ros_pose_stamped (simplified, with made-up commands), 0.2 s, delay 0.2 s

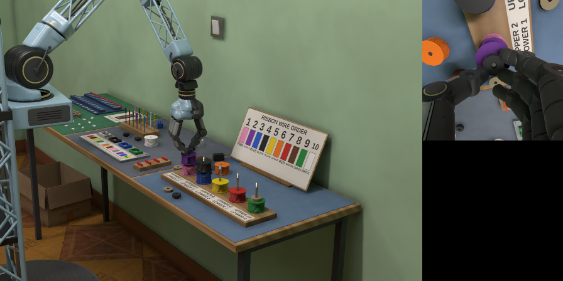R 546 -241 120, 1 0 -100, -98 17 -1, 11, tips 0 -17 175, 30 18 178, 0 17 178, -30 11 177. Base. Camera -384 -2140 821, 45 84 -31, 88 -47 1
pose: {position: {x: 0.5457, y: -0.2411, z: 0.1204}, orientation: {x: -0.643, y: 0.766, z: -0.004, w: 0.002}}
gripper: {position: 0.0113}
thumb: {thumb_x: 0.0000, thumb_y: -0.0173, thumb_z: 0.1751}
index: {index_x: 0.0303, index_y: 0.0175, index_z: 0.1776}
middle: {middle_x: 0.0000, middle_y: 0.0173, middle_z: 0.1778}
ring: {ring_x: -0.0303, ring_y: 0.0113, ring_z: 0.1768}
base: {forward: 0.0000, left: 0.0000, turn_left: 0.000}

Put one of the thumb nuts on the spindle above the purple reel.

pose: {position: {x: 0.5550, y: -0.2455, z: 0.1193}, orientation: {x: -0.323, y: 0.946, z: 0.002, w: 0.000}}
gripper: {position: 0.0000}
thumb: {thumb_x: 0.0000, thumb_y: -0.0103, thumb_z: 0.1721}
index: {index_x: 0.0303, index_y: 0.0091, index_z: 0.1757}
middle: {middle_x: 0.0000, middle_y: 0.0145, middle_z: 0.1770}
ring: {ring_x: -0.0303, ring_y: 0.0103, ring_z: 0.1758}
